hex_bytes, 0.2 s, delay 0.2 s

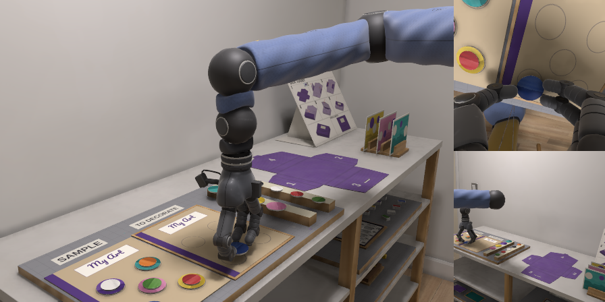R 22 450 829, 2 100 1, 40 -2 91, 40, tips 0 -32 159, 15 32 160, -15 30 160. Base. Camera 495, 0 28 96, 100 0 0

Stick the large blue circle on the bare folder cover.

8157FF84C800800800D57800800800800800800800800800800800800
